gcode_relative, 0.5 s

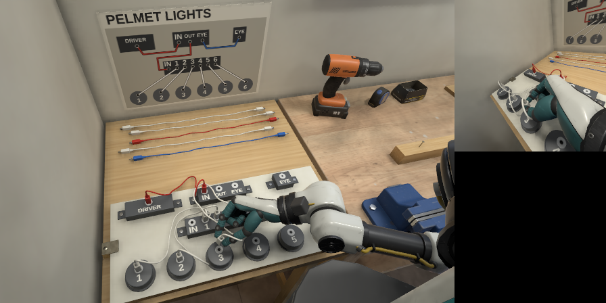R 299 -178 100, 37 70 -62, 91 -41 8, 1, tips 14 35 125, 16 57 126, 7 45 63, -10 43 56, -22 42 51. Base. Camera 206 76 677, 24 -62 -74, -92 -40 4

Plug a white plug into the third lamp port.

G91 G1 X0.9 Y-0.3 Z-3.8 A-0.6 B2.0 C-0.2 S0.0
M100 (thumb) -0.9 -3.5 0.9
M100 (index) -0.6 4.2 1.0
M100 (middle) 0.1 -1.0 3.3
M100 (ring) 0.1 -1.2 2.3
M100 (little) 0.3 -1.4 3.1
